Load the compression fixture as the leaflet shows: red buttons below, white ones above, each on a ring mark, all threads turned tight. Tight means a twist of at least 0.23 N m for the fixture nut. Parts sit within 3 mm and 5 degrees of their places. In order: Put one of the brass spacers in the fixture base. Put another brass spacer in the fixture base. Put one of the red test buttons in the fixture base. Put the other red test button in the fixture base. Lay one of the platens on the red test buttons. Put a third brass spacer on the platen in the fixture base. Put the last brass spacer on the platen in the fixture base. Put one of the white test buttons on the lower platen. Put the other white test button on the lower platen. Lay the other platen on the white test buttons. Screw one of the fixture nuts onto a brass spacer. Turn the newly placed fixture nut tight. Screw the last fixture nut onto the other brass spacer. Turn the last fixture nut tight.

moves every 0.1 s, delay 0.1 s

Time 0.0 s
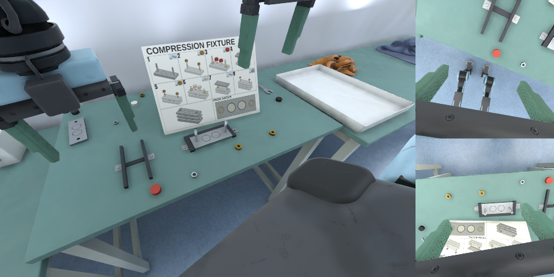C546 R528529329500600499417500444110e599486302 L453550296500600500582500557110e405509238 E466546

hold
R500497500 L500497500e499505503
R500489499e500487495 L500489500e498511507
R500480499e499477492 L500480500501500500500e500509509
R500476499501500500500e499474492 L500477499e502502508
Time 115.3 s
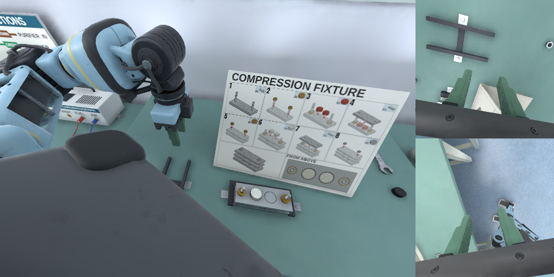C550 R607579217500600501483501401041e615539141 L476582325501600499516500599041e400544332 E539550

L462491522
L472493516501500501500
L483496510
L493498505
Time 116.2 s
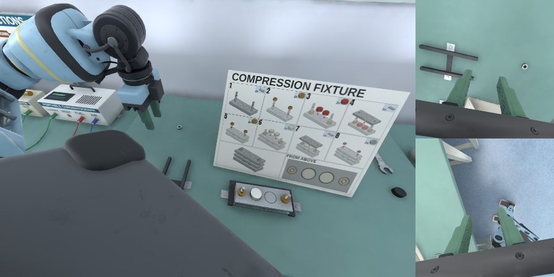C550 R607579217500600500483500401041e615539141 L462579332500600500516500599041e388541322 E539550

B498494511
B497490517
B496486524
B495482530
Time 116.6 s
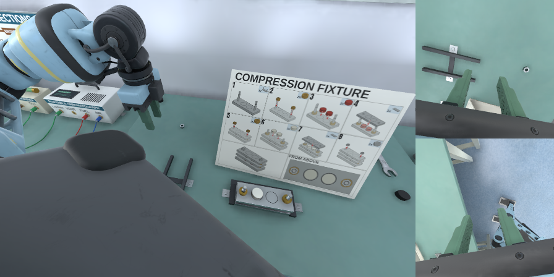C550 R607578216500600500483500401041e616539142 L462579332500600500516500599041e387541321 E539550

L501500500 B494479536
B493476541
B492473546
B492470550
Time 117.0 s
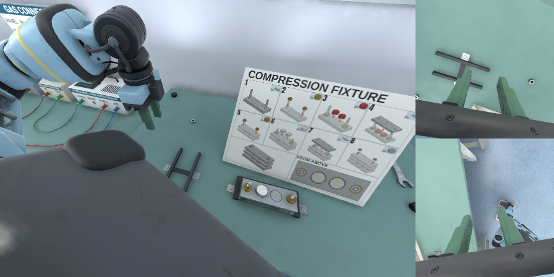C550 R607578216500600500483500401041e617539142 L462579332500600500516500599041e387541319 E539550

B492467555
B492466558
B491464561
B490463563
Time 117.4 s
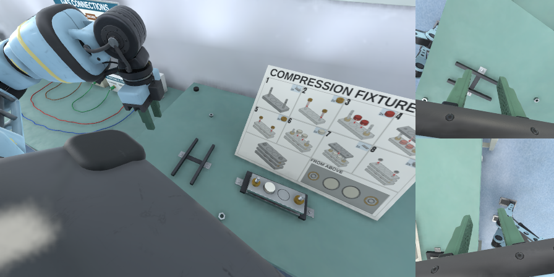C550 R607579217500600500483500401041e618539143 L462579332500600500516500599041e386541319 E539550

B490462565
B490461565
B490461566
B491461565
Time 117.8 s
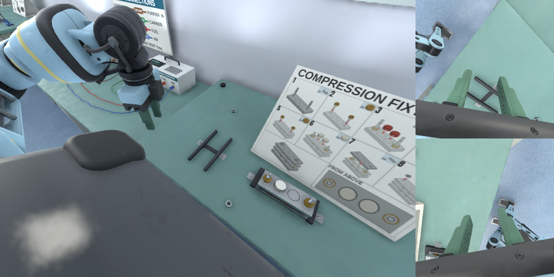C550 R607578217500600500483500401041e618539143 L462579332500600500516500599041e386541318 E539550

L500500500 B491462564
B491463563
B491465561
B491466557
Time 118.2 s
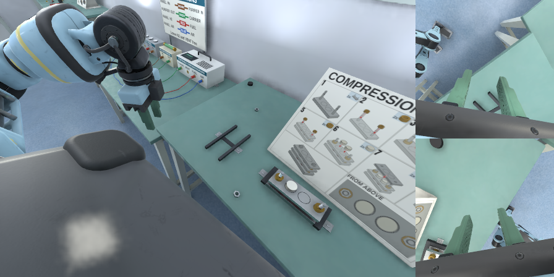C550 R607579217500600500483500401041e617539143 L462579332500600500516500599041e386541319 E539550

B491468554
B492471550
B493473545
B494476540
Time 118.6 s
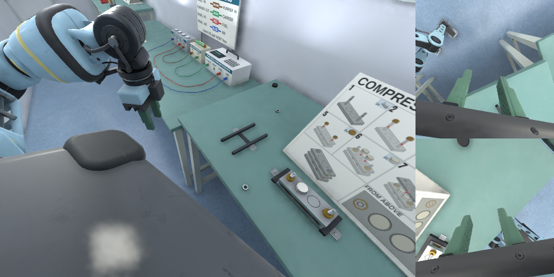C550 R607579217500600500483500401041e617539143 L462579332500600500516500599041e387541320 E539550

B494480535
B495483529
B496486523
B497490517
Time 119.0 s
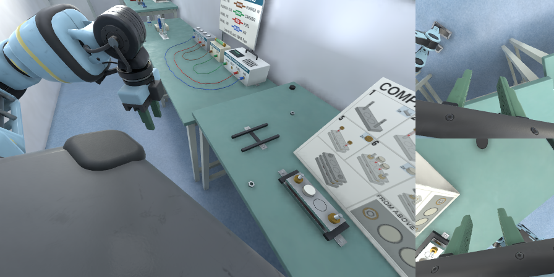C550 R607579217500600500483500401041e616539142 L462579332500600500516500599041e387541322 E539550

B498494511
hold
hold
hold
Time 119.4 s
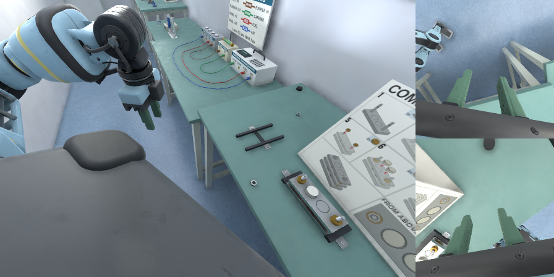C550 R607579217500600500483501401041e615539141 L462579332500600500516500599041e388541323 E539550

hold
hold
E498500
E485500
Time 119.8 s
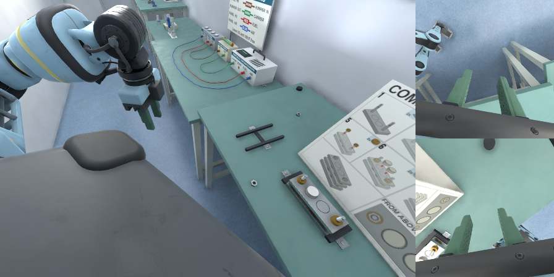C550 R607579217500600500483501401041e615539141 L462579332500600500516500599041e388541323 E539550

E460500
E427500
E395500
E370500
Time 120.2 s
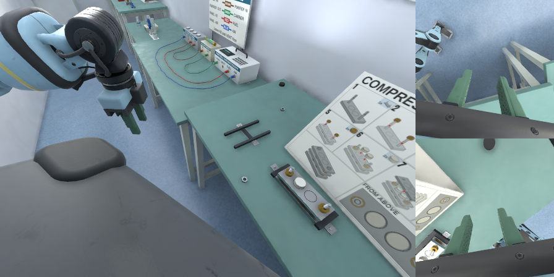C550 R608579237500600501503501400041e630539165 L444579323500600500497500600041e372541299 E527550

E355500
E350500
E356500
E372500
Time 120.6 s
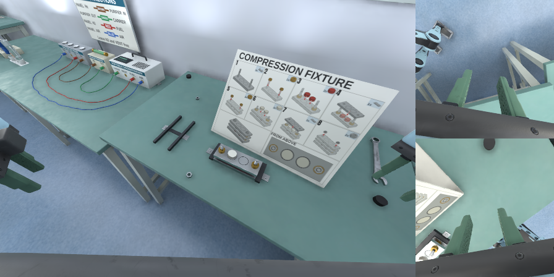C550 R584579298500600500560500420041e644539253 L401579273500600500439500579041e357541212 E492550

E398500
E431500
hold
hold
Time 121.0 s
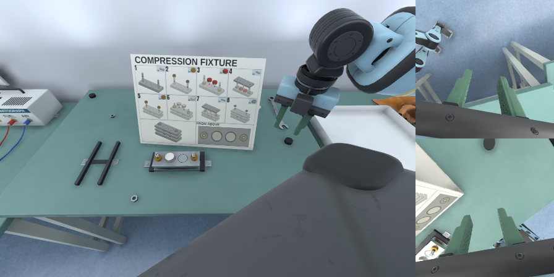C550 R549579327500600500588501453041e622539311 L393579227500600500412500547041e378541154 E467550

hold
hold
hold
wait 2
R505503510500503500500
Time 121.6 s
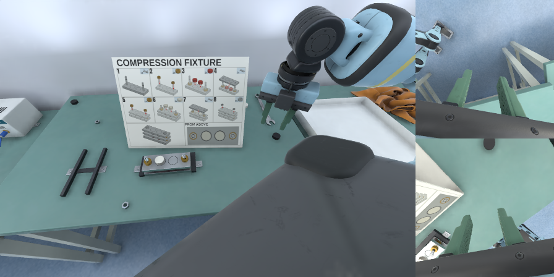C550 R546579329500600500590500455041e620539314 L393579224500600500410500544041e380541150 E466550

R510507521500507500500
R516512534500512500500
R520515544500516500500
R522516549500518500500
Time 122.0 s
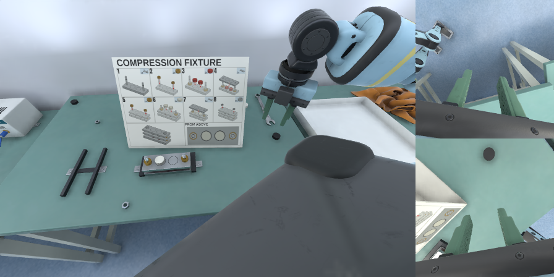C550 R551582340500600500583500444041e622540312 L393579224500600500410500544041e380541150 E466550

R523516551500519500500
R523516551501519500500
R523516551501519500500
R520517552501519500500
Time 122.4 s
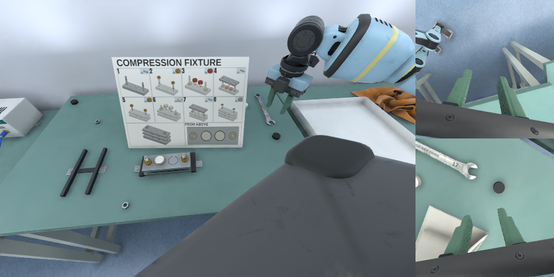C550 R561589362500600500563500423041e620541314 L393579224500600500410500544041e380541150 E466550

R515518551500519500500
R498519550500519500500e471500526
R479519546501519500500
R463517540502519499500
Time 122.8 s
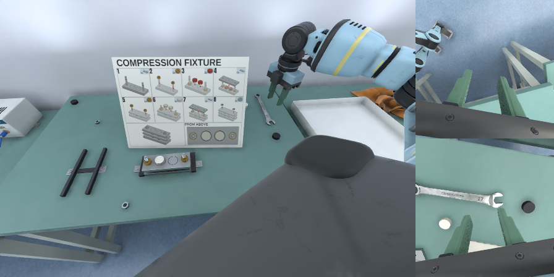C550 R565597381499600499542499409041e612542321 L393578224500600500410500544041e380541150 E466550

R456517532501518499500
R458519526501517500500
R466521521501514501500
R478520513501509500500
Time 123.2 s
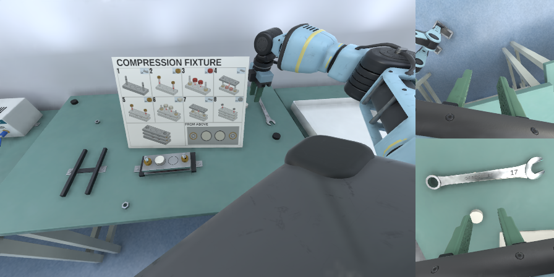C550 R547606397500600500513499401041e588545335 L393578224500600500410500544041e380541150 E466550

R489516506501505500500
R496510502
R498503500
R499500499500500500500
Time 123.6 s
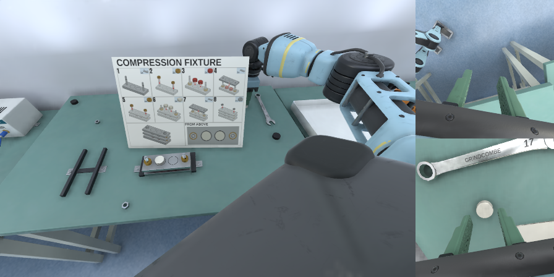C550 R543612400500600500506500400041e585547336 L393578224500600500410500544041e380541150 E466550

hold
R500501500
R502507501
R504514500e500502500
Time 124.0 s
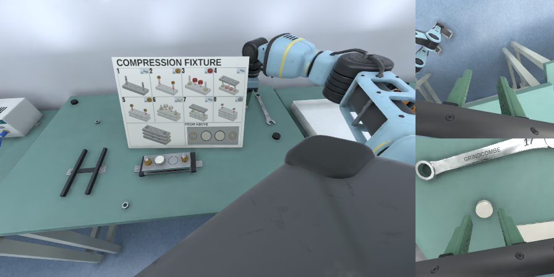C550 R543613400500600500506500400041e585548336 L393578224500600500410500544041e380541150 E466550

R504516500
R502513500
R500508500
hold
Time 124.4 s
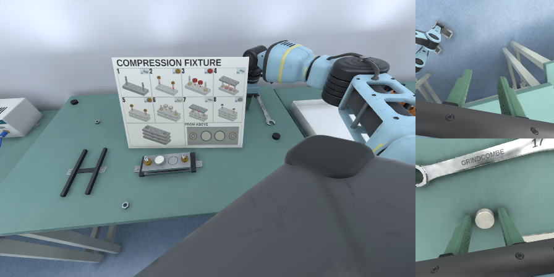C550 R544618400500600500506500400041e584550336 L393579224500600500410500544041e380541150 E466550

hold
hold
R500500500500500500460
hold
hold
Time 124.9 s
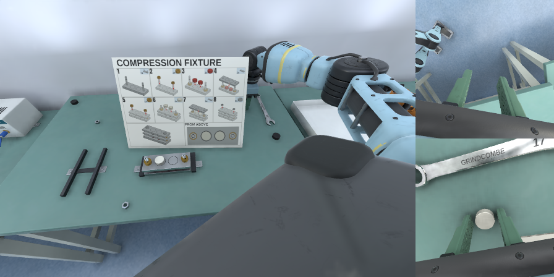C550 R544618400500600500506500400029e584550336 L393579224500600500410500544041e380541150 E466550

hold
R500493500
R500481499
R504472490
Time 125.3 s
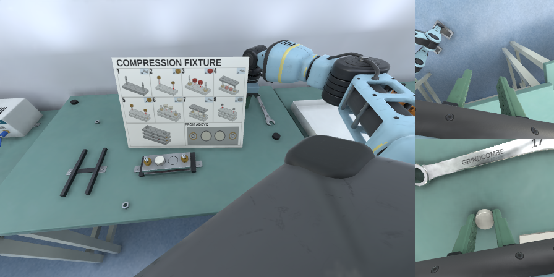C550 R544615400500600500506500400027e585548336 L393579224500600500410500544041e380541150 E466550

R511469476
R518475463
R521487454
R522496450
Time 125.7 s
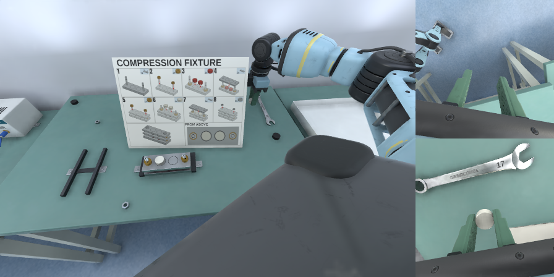C550 R550605385500600501506501400027e602544328 L393579224500600500410500544041e380541150 E466550

R523498449499499500500
R523497448
R523497448
R522497449
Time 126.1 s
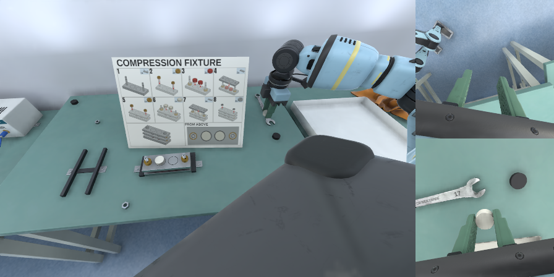C550 R560603363500600501507501400027e620543314 L393579224500600500410500544041e380541150 E466550

R522498448
R512497450499499500500e525498468
R495496452e514501481
R475496461
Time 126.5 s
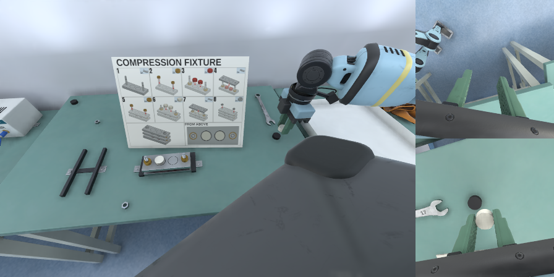C550 R565601341500600501508501400027e630541301 L393578224500600500410500544041e380541150 E466550

R457497476
R447498486
R445497489500499501500e462500543
R444496489e458497541
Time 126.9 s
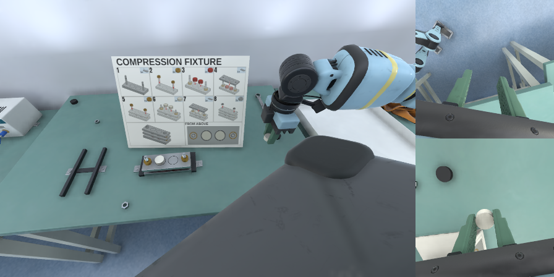C550 R544600332500600500509500400027e619543315 L393578224500600500410500544041e380541150 E466550

R445496490
R445497489
R444496489
R445497490
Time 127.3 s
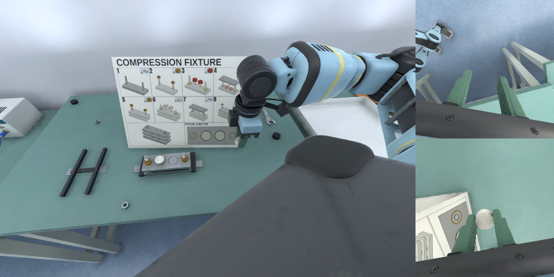C550 R520598328500600500509500400027e596542331 L393578224500600500410500544041e380541150 E466550

R446497489500499501500
R446497489e443496516
R445497489
R445498489
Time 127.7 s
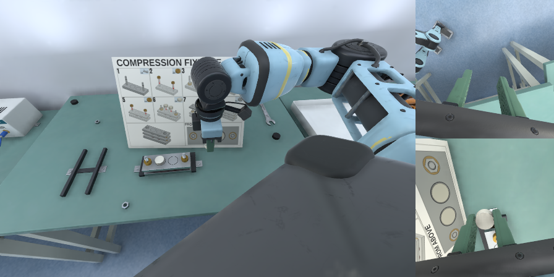C550 R496597323500600500509500400027e571542339 L393579224500600500410500544041e380541150 E466550

R446499489
R451505491500499501500
R460516493e460506497
R475523495
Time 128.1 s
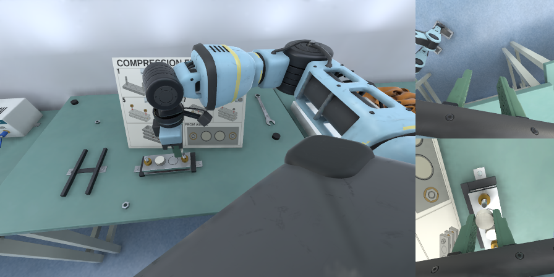C550 R477599319500600500510500401027e553543339 L393579224500600500410500544041e380541150 E466550

R490522498
R498516500
R501508501
hold
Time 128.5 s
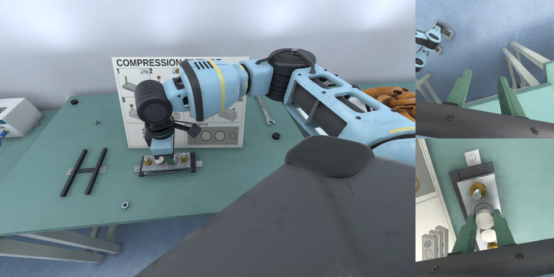C550 R472607318500600500510500401027e546547338 L393579224500600500410500544041e380541150 E465550

hold
hold
R501503500
R502506500
R502506500
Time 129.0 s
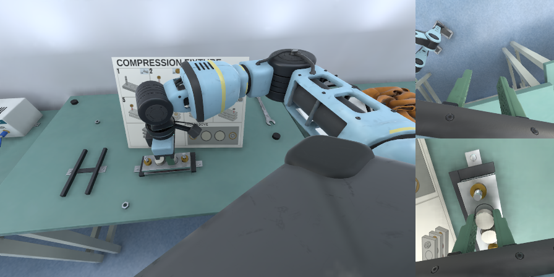C550 R472608319500600500510500401027e547547339 L393579224500600500410500544041e380541150 E466550

R501505500
hold
hold
R500501500500500499540
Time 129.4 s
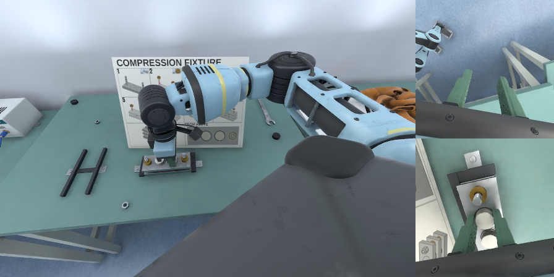C550 R473609319500600500510500401027e547548339 L393579224500600500410500544041e380541150 E466550

R500501500500500499540
R500501500500500500540
hold
hold
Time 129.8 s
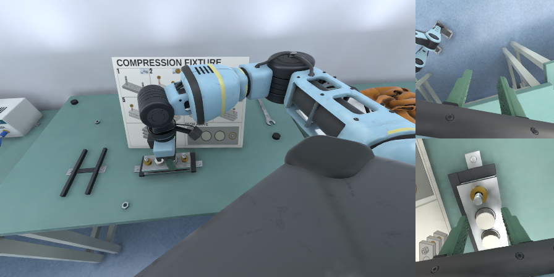C550 R473610319500600500510500401067e547548338 L393579224500600500410500544041e380541150 E466550

hold
R500498500
R500488500
R502478501
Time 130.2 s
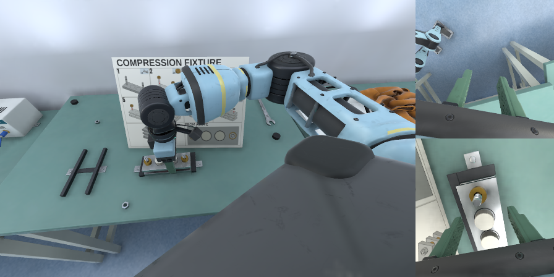C550 R473609319500600500510500401071e547547338 L393579224500600500410500544041e380541150 E466550

R511471502
R523471505e523483503
R537481509e538487503
R546493510e548495501
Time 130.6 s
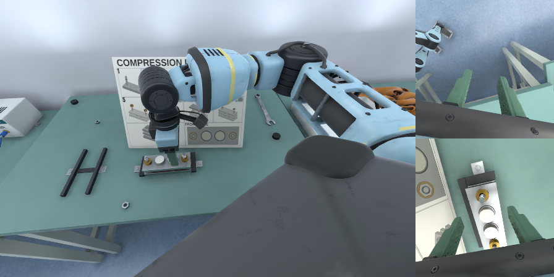C550 R480597320500600500510500401071e557541340 L393579224500600500410500544041e380541150 E466550

R550498511
R550498511
R550498511
R550498511
